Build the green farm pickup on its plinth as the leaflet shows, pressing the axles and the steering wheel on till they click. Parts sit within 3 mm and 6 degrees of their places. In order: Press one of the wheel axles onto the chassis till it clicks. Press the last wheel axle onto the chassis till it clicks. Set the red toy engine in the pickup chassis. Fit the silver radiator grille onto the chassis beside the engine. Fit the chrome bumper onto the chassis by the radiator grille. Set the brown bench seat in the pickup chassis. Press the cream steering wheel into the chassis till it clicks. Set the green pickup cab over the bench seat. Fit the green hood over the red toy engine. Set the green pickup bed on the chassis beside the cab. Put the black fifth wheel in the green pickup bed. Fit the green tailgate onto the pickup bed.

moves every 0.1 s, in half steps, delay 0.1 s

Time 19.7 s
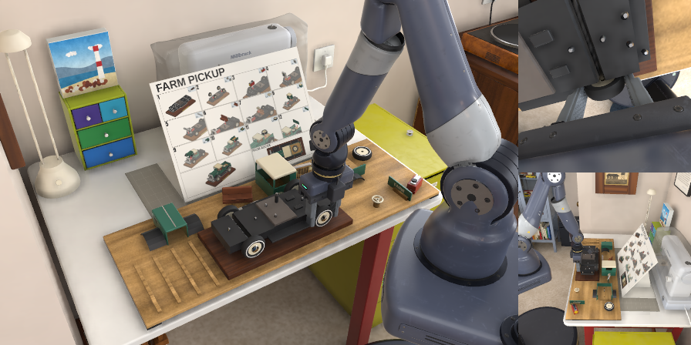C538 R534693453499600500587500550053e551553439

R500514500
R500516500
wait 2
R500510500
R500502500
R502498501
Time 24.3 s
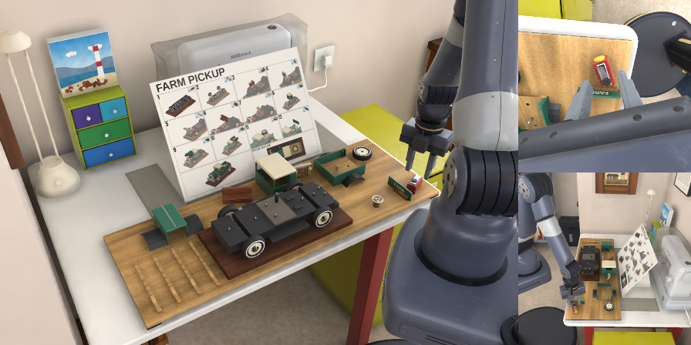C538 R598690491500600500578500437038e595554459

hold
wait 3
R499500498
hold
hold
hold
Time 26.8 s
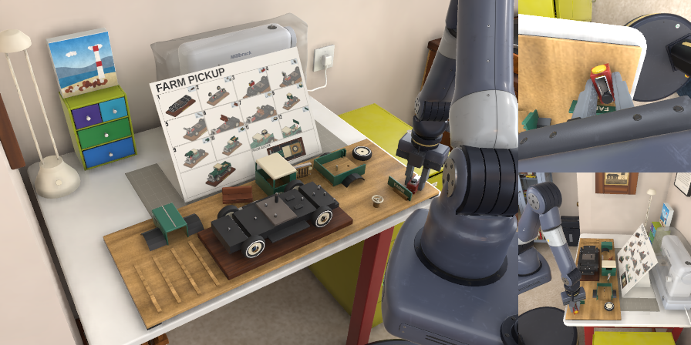C538 R598701491500600500579500439024e596561468

R501476498
R495460497
R485448494500502500500
R466448487500506500500
R447454480500508500500
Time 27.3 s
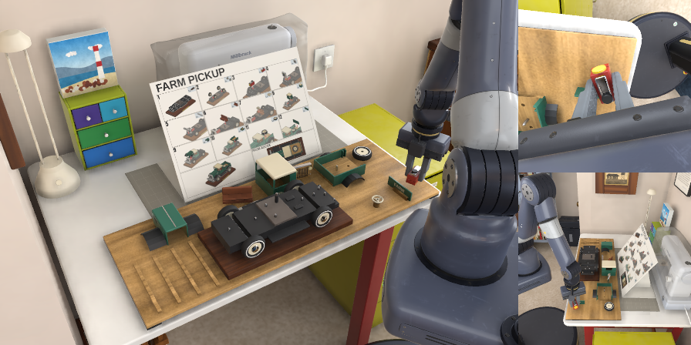C538 R596692490500600500578500438024e594555461

R425466472500512500500
R408476465499514502500
R404482462499514502500
R401482461499516502500
R401484461499516502500
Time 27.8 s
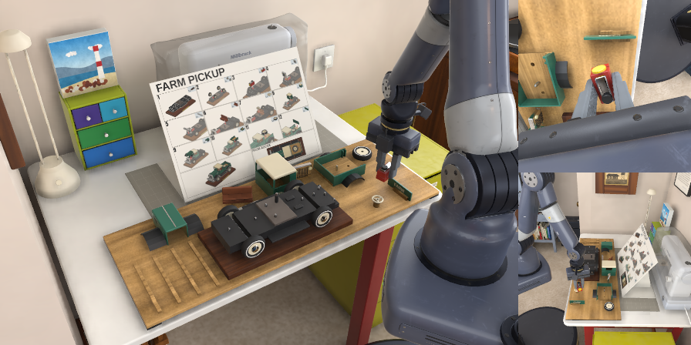C538 R573684482501600501570500429024e582548450

R399484461499516502500
R401484461499516502500
R400486463499516502500
R400490463499516502500
R404494464499514502500
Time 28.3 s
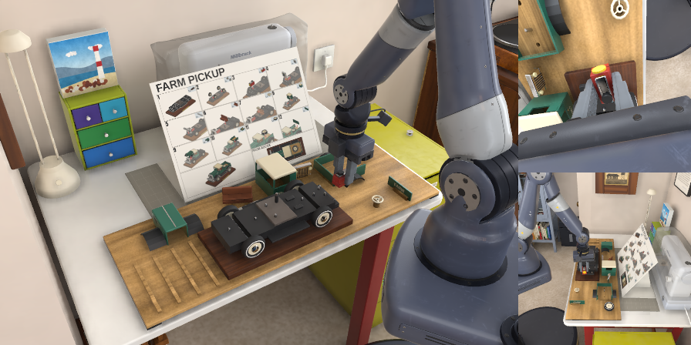C538 R545680472501600501558500419024e568546440

R416500467499512502500
R434508474499510502500
R458512485500508500500
R479512494
R492506498
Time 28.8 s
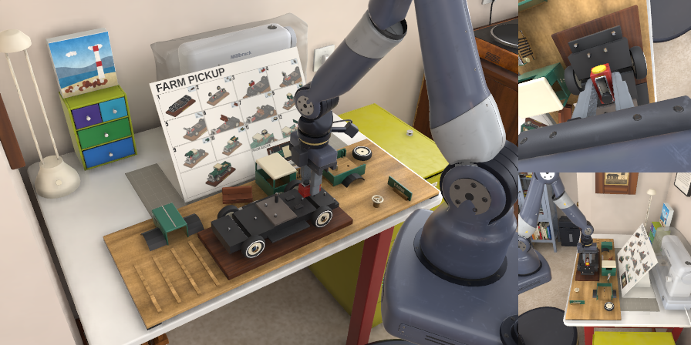C538 R528681465501600501550501414024e558549437

R498500499499500502500
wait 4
R502500501
hold
hold
R502498501
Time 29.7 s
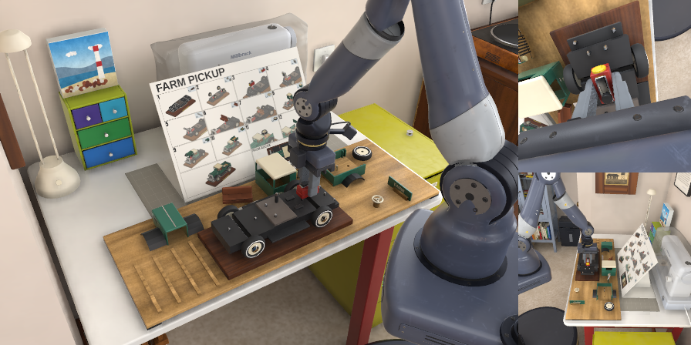C538 R527682465500600501550501413024e557549438

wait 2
R502500499
R504504499498502499500
R504508499
R502508501
R502508501
R502510501
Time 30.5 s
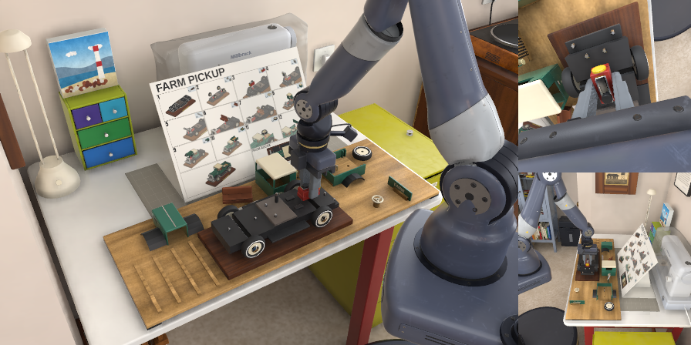C538 R528683465500600500549500413024e556550439

R501510498
R501506498
hold
hold
R502500501500500500510
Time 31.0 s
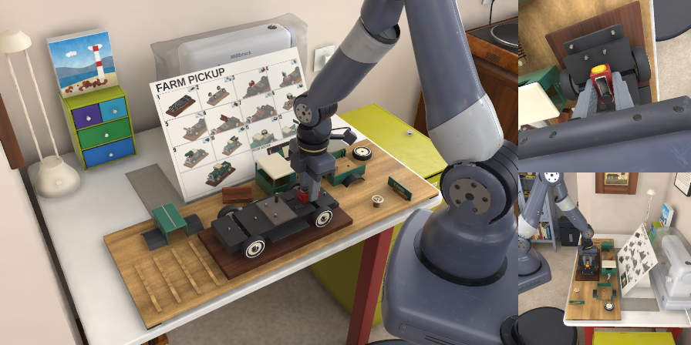C538 R527685465500600500549500413024e555551440

R502500501500500500508
hold
hold
R500494500500500500526
R500480500
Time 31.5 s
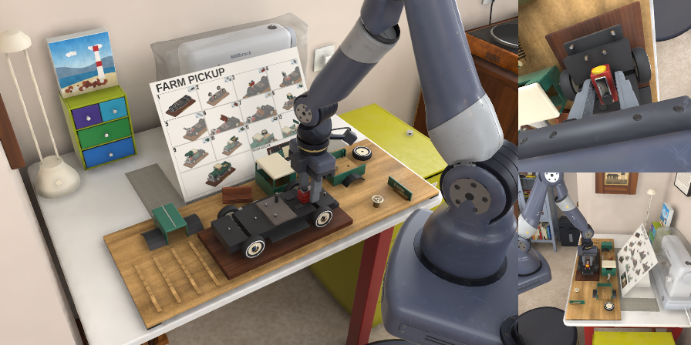C538 R528686465500600500549500413032e555551440

R500462500
R501442502500496500500
R501440513500484500500
R500462531500466500500
R499486549500450500500
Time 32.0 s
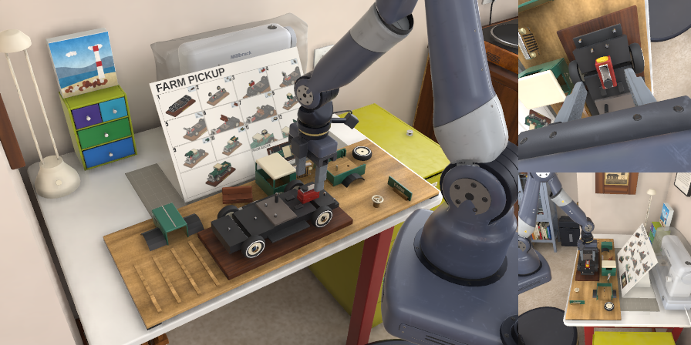C538 R528674466500600500554500416058e562546434

R501504560500438500500
R502512565500430500500
R501514568500428500500
R501514568502428501500
R499512566502430501500
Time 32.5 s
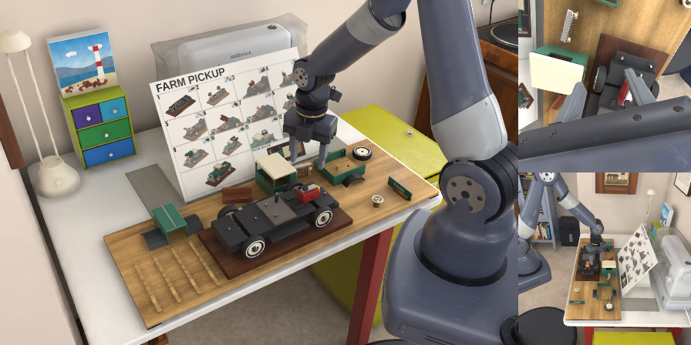C538 R528675483500600500592500460058e561550443

R499514566501428498500
R500516564501430498500
R500524556502440501500
R502538540502456501500
R502546523500474500500
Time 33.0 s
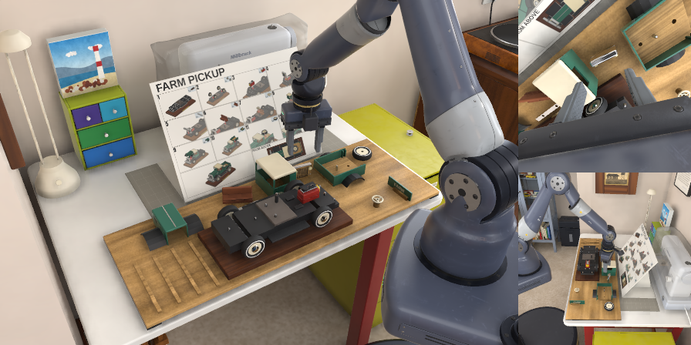C538 R527680500500600500597500523058e558557454

R499540510
R499528502
R501512498502500501500
hold
hold
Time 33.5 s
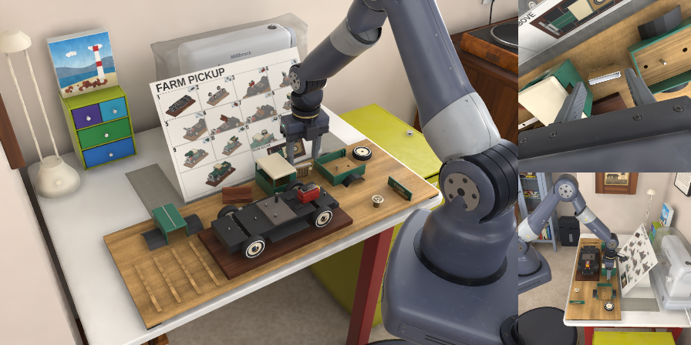C538 R527689504500600500594500535058e555563460

hold
hold
R500508500500498500500
R500518500
R501524498
R501526498
